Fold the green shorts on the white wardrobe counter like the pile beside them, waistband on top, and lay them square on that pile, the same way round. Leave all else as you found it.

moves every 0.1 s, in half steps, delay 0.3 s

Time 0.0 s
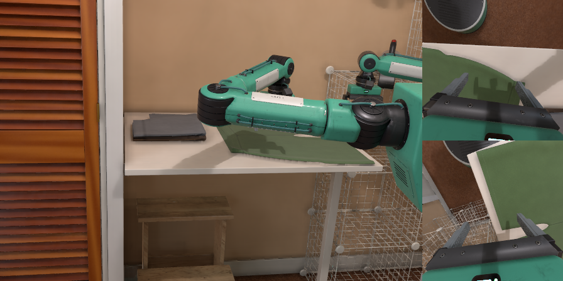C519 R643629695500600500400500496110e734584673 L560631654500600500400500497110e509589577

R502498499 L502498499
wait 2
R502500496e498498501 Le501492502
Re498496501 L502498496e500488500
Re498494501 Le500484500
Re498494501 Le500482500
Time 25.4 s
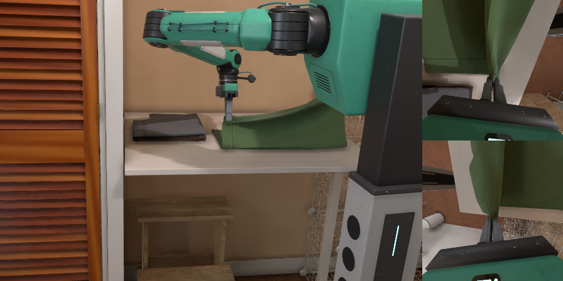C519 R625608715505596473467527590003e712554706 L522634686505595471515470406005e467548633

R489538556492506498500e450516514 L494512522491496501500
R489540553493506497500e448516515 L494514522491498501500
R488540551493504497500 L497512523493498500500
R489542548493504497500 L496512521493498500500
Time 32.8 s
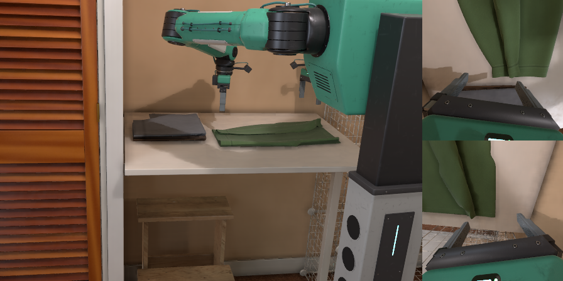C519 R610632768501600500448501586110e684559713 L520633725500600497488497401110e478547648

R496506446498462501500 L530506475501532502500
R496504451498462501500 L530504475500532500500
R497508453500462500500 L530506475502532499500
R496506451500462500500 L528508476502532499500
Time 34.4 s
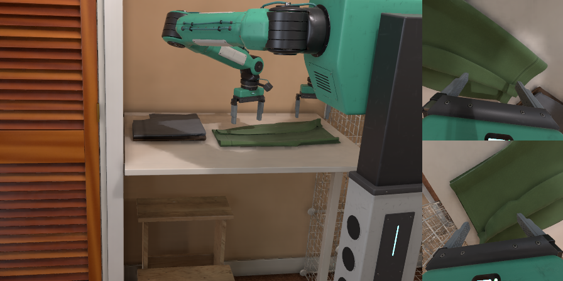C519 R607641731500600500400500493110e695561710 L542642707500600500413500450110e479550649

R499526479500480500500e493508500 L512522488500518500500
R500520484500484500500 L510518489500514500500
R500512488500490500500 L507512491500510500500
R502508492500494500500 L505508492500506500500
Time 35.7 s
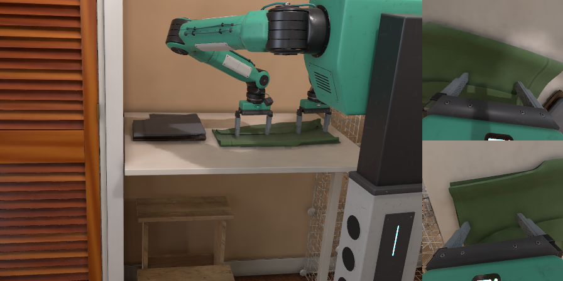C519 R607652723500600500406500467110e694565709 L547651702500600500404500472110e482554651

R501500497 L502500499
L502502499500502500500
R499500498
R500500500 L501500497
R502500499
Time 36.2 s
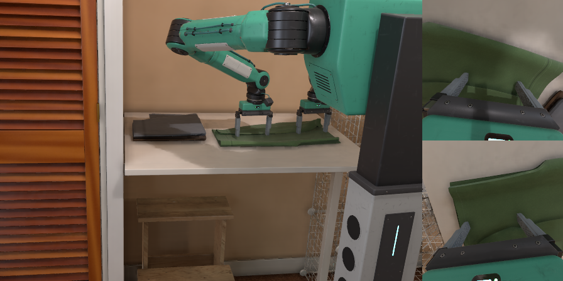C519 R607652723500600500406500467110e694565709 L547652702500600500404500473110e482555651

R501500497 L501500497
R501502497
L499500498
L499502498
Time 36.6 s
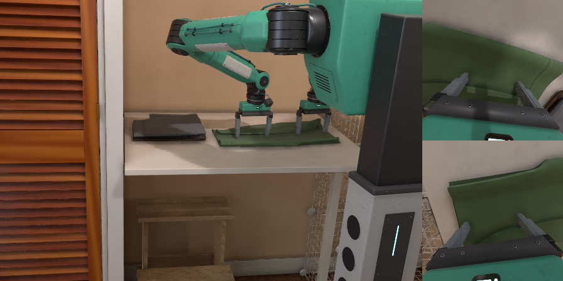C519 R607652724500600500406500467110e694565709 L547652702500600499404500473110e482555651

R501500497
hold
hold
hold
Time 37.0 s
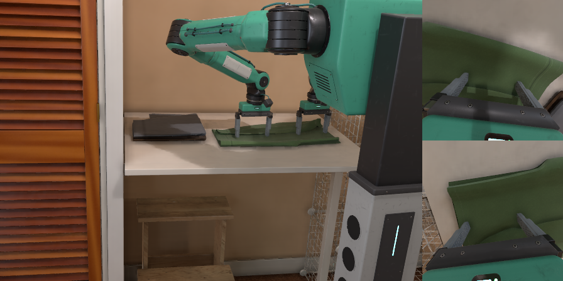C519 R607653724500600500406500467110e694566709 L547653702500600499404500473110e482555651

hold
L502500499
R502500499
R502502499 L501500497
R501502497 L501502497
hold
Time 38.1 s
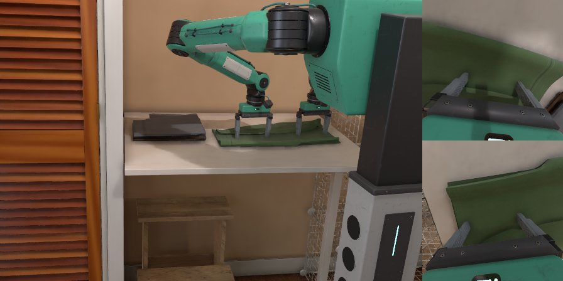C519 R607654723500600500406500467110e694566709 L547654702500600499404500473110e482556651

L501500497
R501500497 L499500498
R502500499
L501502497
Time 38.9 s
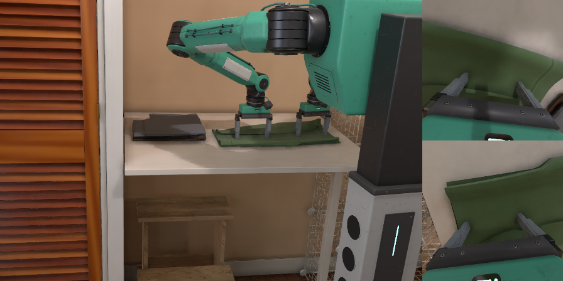C519 R607655723500600500406500467110e693567709 L547655702500600499404500473110e483557651

L501500497
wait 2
R500498500500498500500 L500496500502500499500
R501496502 L500494500
R498496504 L499494503501498502500
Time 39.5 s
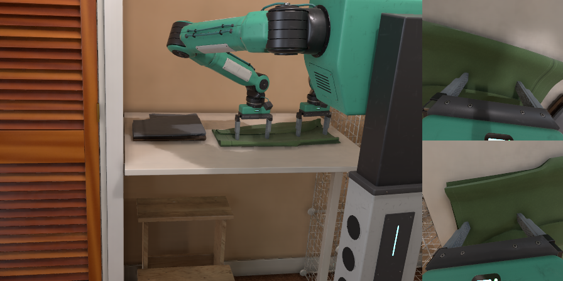C519 R607655723500600500406500467110e693567709 L547655702500600499404500473110e483557651

R496496509501500502500 L498496508501496502500
R493498516 L498498513500494500500
R492498521 L497500514500492500500
R488498523 L495498515500492500500
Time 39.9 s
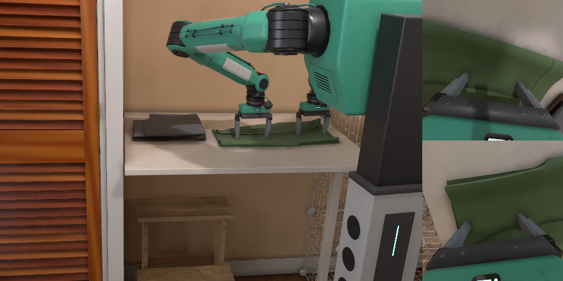C519 R607654725500600500406500466110e693566709 L547654704500600500404500472110e483556651

R489498528 L493498516500492500500
R487498529 L494498517500492500500
R487498529 L494498517502494499500
R488498526 L494498517502492499500
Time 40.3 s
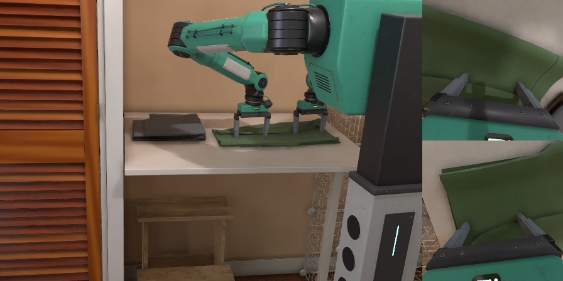C519 R604654731500600500406500466110e690567710 L545655708500600500406500465110e484557652

R488498523 L494498517500490500500
R491498524 L494498517500490500500
R491498524 L493498516501490502500
R490498522e473496505 L493498516501492502500
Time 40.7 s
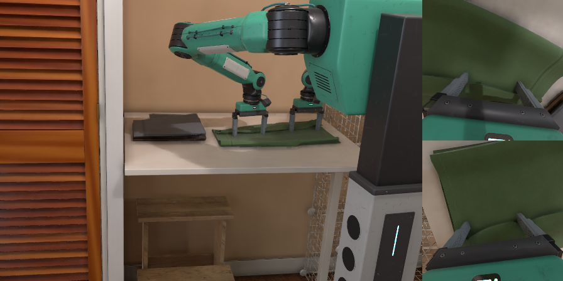C519 R601654736500600500406500466110e686567710 L544655711500600500408500460110e485558652

R489496521 L493496516500492500500
R491496520 L494496513500492500500
R492496514 L497498511500494500500
R496498509 L500498507500496500500
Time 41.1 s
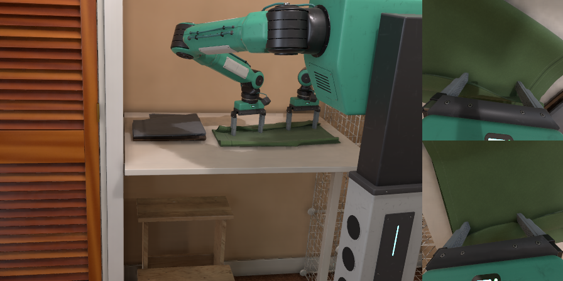C519 R599654742500600500406500466110e682566711 L542654715500600500411500454110e486558653

R499498505 L499498503
L498498501502498499500
hold
L501498497
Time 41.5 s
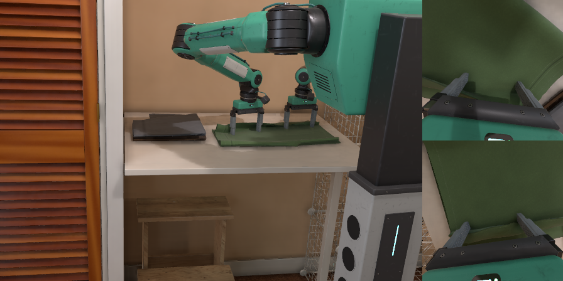C519 R598654745500600500406500466110e680567711 L542654718500600500413500451110e486558654

R502498499
hold
hold
hold
hold
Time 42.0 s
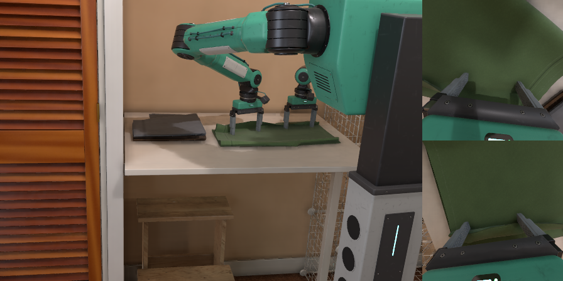C519 R598654745500600500406500466110e680567711 L542654718500600501413501451110e486558654

hold
R498496501 L499496503e508494509
R497494507 L499494505e509494511
R495492512 L497492511
R493490516 L493492516498498501500
R490488522 L490488522
R489488525 L489488525500496500500
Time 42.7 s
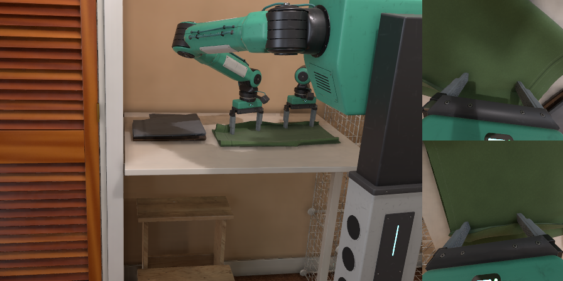C519 R597653746500600500406500466110e679567711 L541654719500600501413501451110e487557655

R489490528499500498500 L490490527
R487492529 L489492528500498500500
R488496530 L487494529
R488498530 L488496530
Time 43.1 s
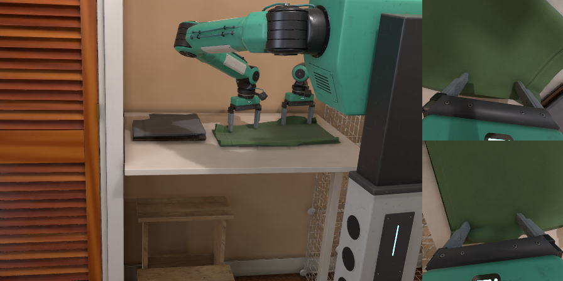C519 R595651751500600500406500466110e674566711 L539652724500600500414500449110e489557656

R488496530 L490496529
R485496530 L489496528501500502500
R488494530504502500500 L488494526501502502500
R490492527505504501500e464494498 L489490525500504500500
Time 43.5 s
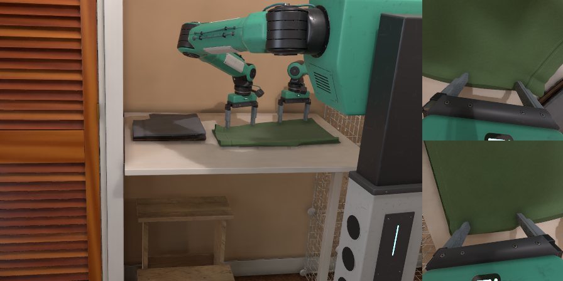C519 R592651758500600499406500466110e667567711 L536651731500600499415500448110e492558659

R489486525505504501500 L491482524500506500500
R491480524508502502500 L493478523500506500500
R492478518508502502500 L494478517501506502500
R495480515505502501500 L497480514
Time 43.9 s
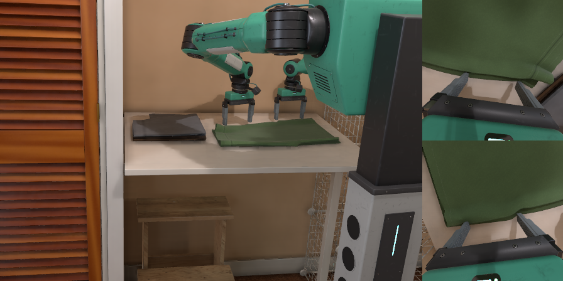C519 R589649766500600502405501468110e660565711 L533650738500600499413500451110e495558661

R496484509504502500500 L498484508500504500500
R499488505 L498488504
L498492501
hold
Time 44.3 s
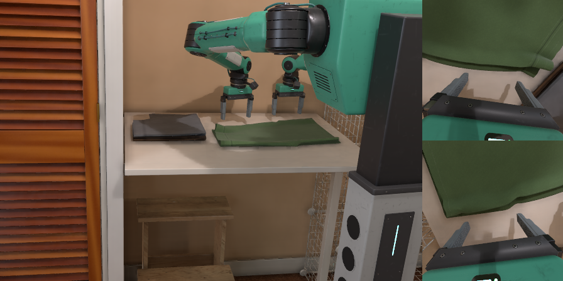C519 R587646770499600506405501469110e659564711 L532646741499600500412499453110e496557662

hold
hold
hold
R500496496500500500493 L508498493500500500493e508496505
R499496494500502500500 L512496488500502500500
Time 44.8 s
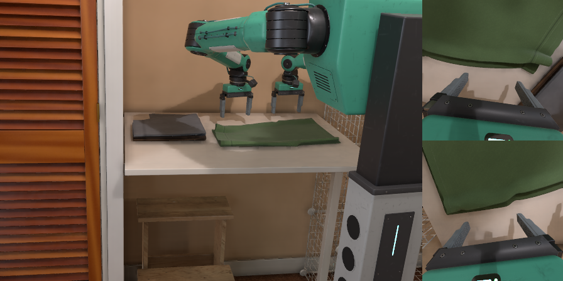C519 R587645770499600507405501470110e658563711 L532645742500600499411499454110e496556662

R497496490500502500493 L518494483501504502500
R496498486 L523494477501504502493
R493496484498502501493 L534494471502504499500
R491496482498504501500 L540494465502506499493
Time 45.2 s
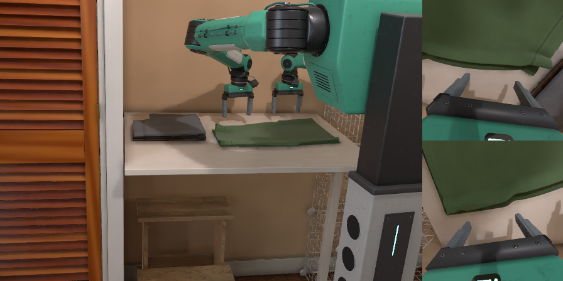C519 R586645770500600506404502471096e658563711 L534645740499600500411499455103e495555662

R489496481498504501493 L544494460500508500500
R489496481498504501500 L548492455500508500493
R488496479498504501494 L551494453500508500500e502494503
R489498478497504499500 L552496455500508500494e507494508
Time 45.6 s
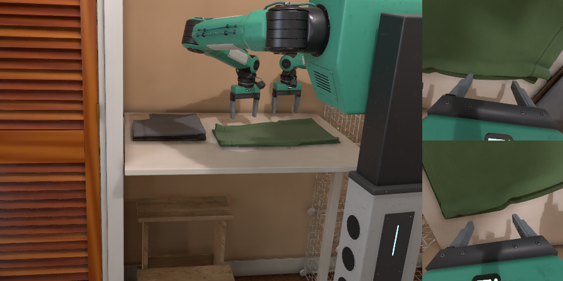C519 R584645766499600505404501473082e658563711 L542644733500600500409500459089e493554661

R489498478497504499500 L551496456500508500500e510500508
R489498478 L551496456499508498500e509502507
R489498478498504501500 L551498456499508498500
R490498480 L551498456500508500500
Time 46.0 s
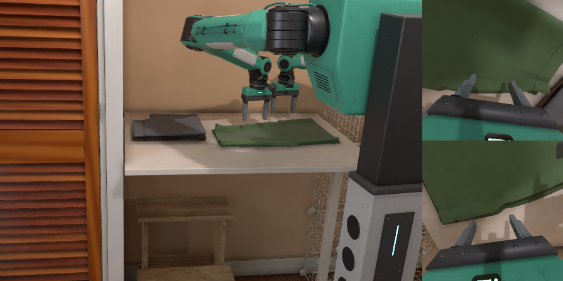C519 R581645762500600503403500476076e657564711 L554643722500600501406500466076e493552661

R491496482497504499500 L549498457500508500500
R490498480 L549500457500508500500
R490502480498502501500 L547502458500508500500
R490506480500502500500 L548504460500508500500
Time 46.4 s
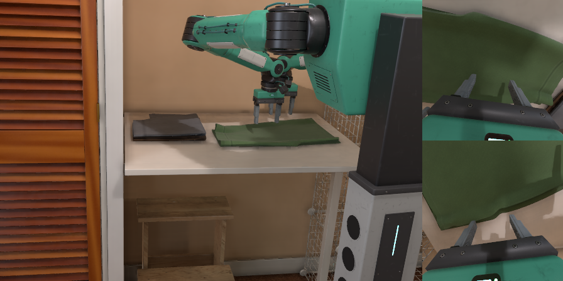C519 R579645758500600502402500478076e657564711 L564643714500600501404500471076e494553662

R491510482500504500500 L548510460500508500500e525508515
R491512482 L546516461500506500500
R494512482498502501500 L541520464500506500500
R495512484 L537520469500506500500
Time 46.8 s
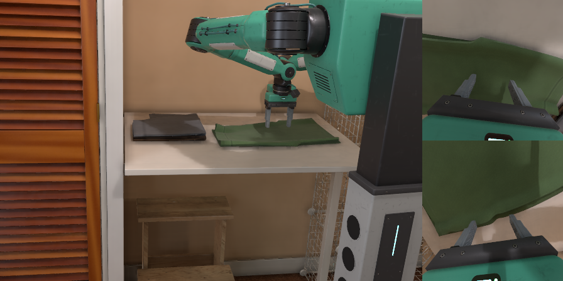C519 R577646755500600501402500480076e656565710 L574644706500600501403500477076e498554664

R496510489 L531516474500504500500
R497508490500502500500 L526514477500504500500
R498506492 L518510483
R499502494 L512504488
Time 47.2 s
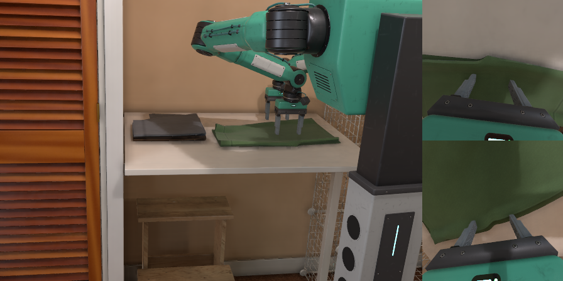C519 R575649752499600500402499481076e655567709 L582649699500600501402500480076e503557666

R500500496 L506502494
hold
L502498499
hold
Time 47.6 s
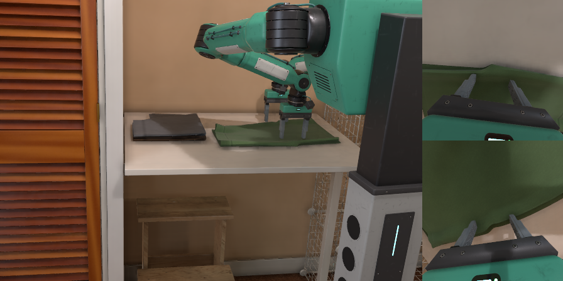C519 R575651751499600500402500482076e655568709 L585651697500600501402500481076e504559667

hold
R502504496 L499506498
R503512493 L500514500
R502518492 L500518500
R500518493 L502518499
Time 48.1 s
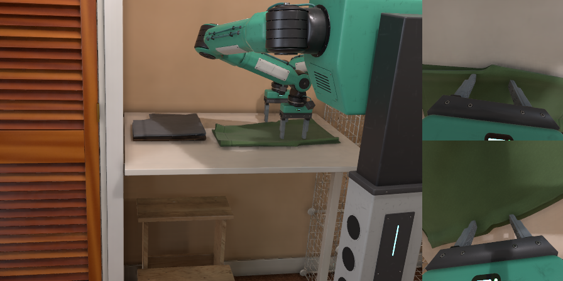C519 R575651751499600500402500482076e655568709 L585652697500600501402500481076e504560667

R501512495 L501514497
R501506497 L499508498
R501506497 L499504498
L501504497
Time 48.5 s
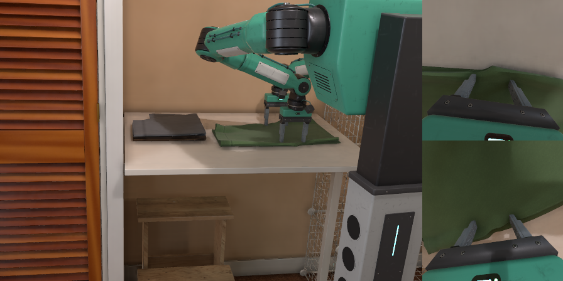C519 R575655750499600500402500482076e654570708 L585655697500600501402500481076e505562666

R501504497
L499504498
hold
hold
L501506497
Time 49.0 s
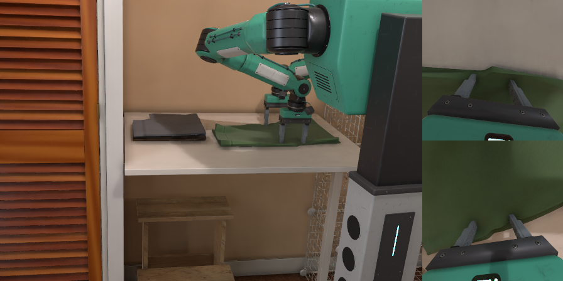C519 R575655750500600501402500482076e654571708 L585655697500600501402500481076e505562666

R501506497
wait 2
R501504497500500500493 L499504498500502500493
hold
R501504497500500500493 L501506497497500499493
hold
R501506497500500500493 L501504497500500500493
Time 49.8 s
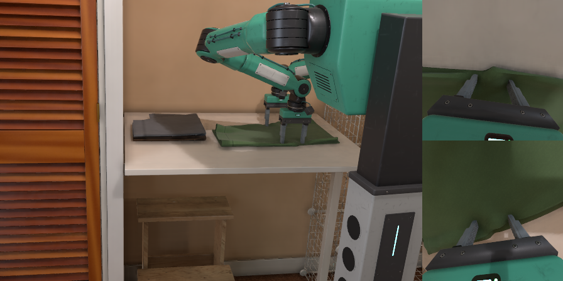C519 R575655750500600501402500482069e654571708 L585655697500600501402500482069e505563666

hold
R503504498500500500493 L499504498500500500493
hold
R502506499500500500493 L501504497500500500493
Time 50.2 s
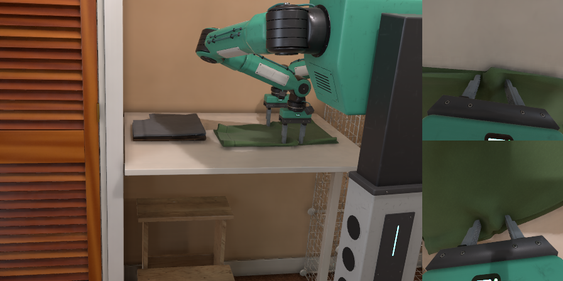C519 R575655750500600501402500482050e653571708 L585655697500600501402500482050e505563666

hold
R501504497500500500493 L501506497500500500493
hold
R502506499500500500493 L500504496500500500493
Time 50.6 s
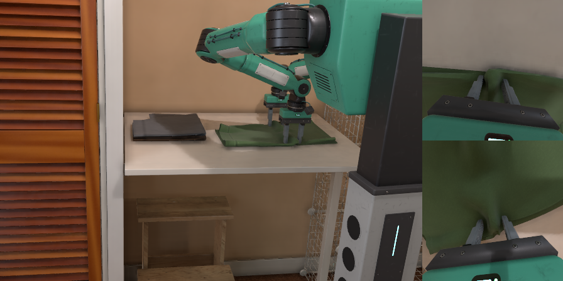C519 R575655750500600501402500482043e653571708 L585655697500600501402500482043e505563666

hold
R503504498500500500493 L499506498500500500493
hold
R503506498500500500493 L501504497498500501493
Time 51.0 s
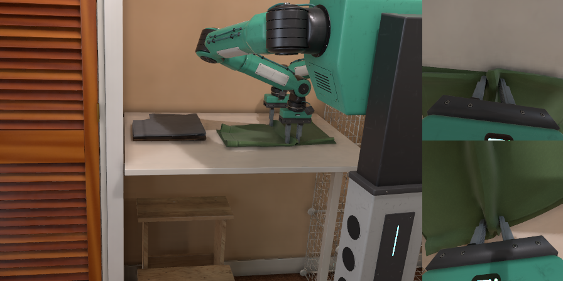C519 R574655750500600500402500482031e653571708 L585655697500600501402500482030e505563666

hold
R503506498500500500493 L501506497500500500493
hold
R503508498500500500495 L501504497500500500495
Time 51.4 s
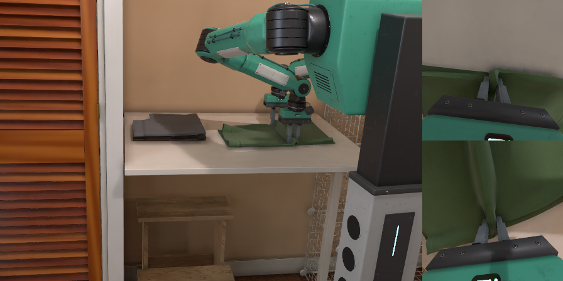C519 R574655750500600500402500482019e654571708 L585655697500600501402500482017e506563666

R503506498
R503506498499500498496 L501506497
hold
L501504497499500498496
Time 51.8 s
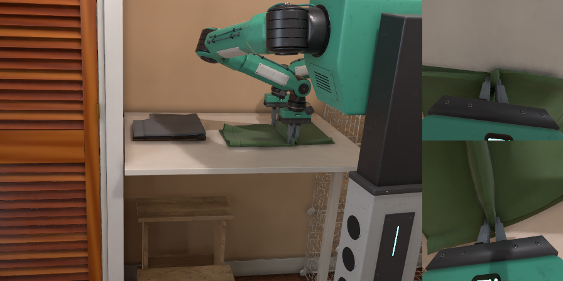C519 R575655750499600500402499482010e654571708 L585655697500600501402500482011e505563666

R503504498
R503504498500500500497
R503506498500500500497 L501506497
R503506498500500500497
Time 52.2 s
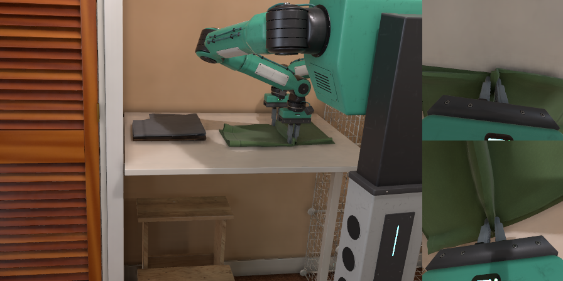C519 R575655750500600500402500482010e653571708 L585655697500600501402500482010e505563666

hold
R502504499500500500497
L501504497
R503506498500500500497
R503506498500500500497
R503506498500502500497 L501506497
R503506498500502500497
R503504498500500500497
R503506498502500499497
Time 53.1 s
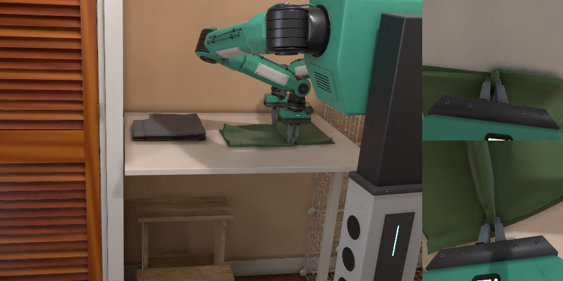C519 R575655750500600500402499482009e654571708 L585655697500600501402500482010e505563666

R502506499502500499497
R502506499500500500497 L501504497
R503506498500500500497
R503506498500500500497
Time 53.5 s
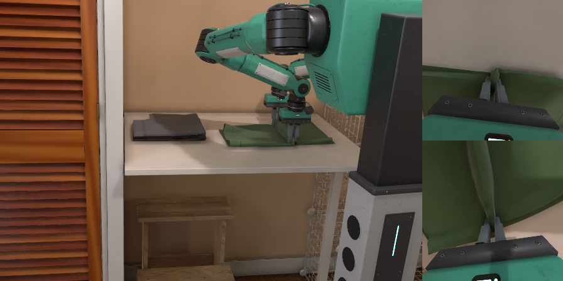C519 R575655750500600501402500482009e654571708 L585655697500600501402500482010e505563666

R503506498500500500497
R503506498500500500497
R502506499500500500497
R502506499500500500497
R503506498500500500497
R503504498500500500497
R503502498 L501500497
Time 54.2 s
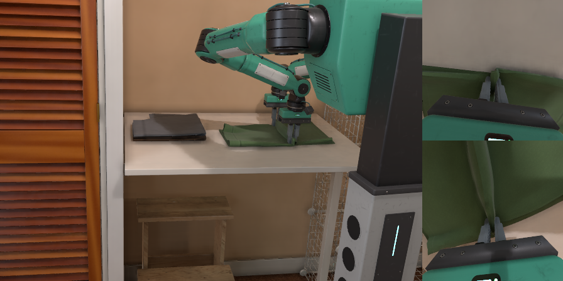C519 R575655750499600500402499482009e654571708 L585655697500600501402500482010e505563666

R502496499500500500497 L501496497
R501488497500500500497 L502488499
R501480497502500499497 L502480499
R502472499502500499497 L501472497
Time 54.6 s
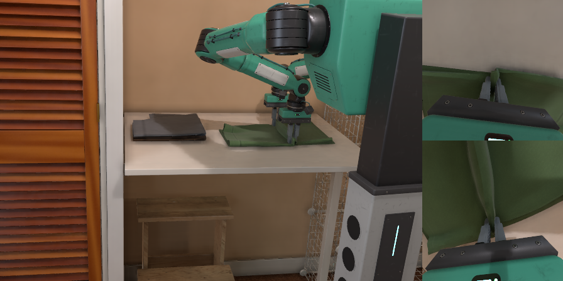C519 R575654750499600500402499482009e654571708 L584655697500600501402500482010e505563666

R502466499500500500497 L502466496
R501460497500500500497 L501460497
R501456497500500500497 L499456498
R501450497500500500497 L499452498
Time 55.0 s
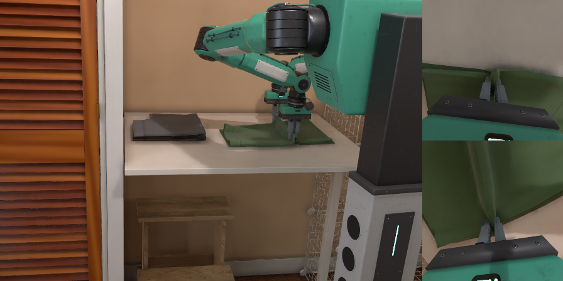C519 R575649750500600500402500482009e656568709 L585650697500600501402501482010e504560666

R499446498500500500497 L501448497498500501500e496466505
R498444497499500498497e497470507 L499446498
R498444497499500498497e499468505 L499446498
R498446497500500500497e499474505 L496446498
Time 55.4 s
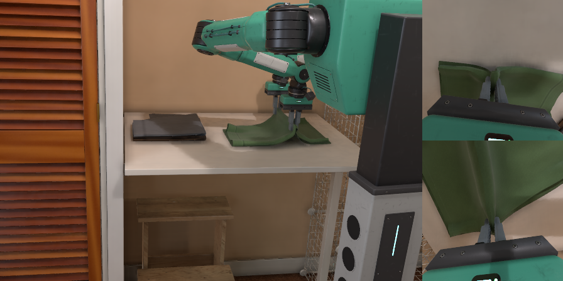C519 R574639750500600501402500482009e658563711 L584640697500600500402500482010e502554666

R498448497e500478504 L496446498
R499448498500500500497e498478504 L497448499
R497448499e497478502 L496450498
R496446498498500501500e497478502 L496448498499500503500
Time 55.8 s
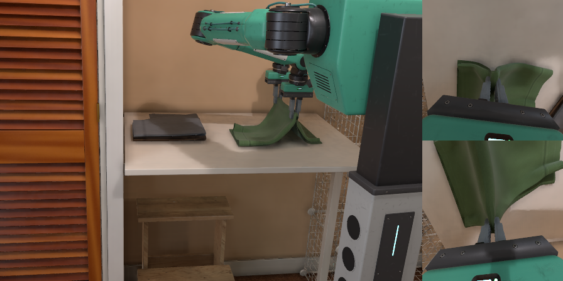C519 R574626749500600500402500482009e659557713 L583627697500600500402500482010e500547666

R493444497e494478501 L495446499
R491446496499500503500e494478501 L492444498499500503500
R489444497500500504500e492476502 L489444497499500503500
R489444497e491476501 L489446497498500504500
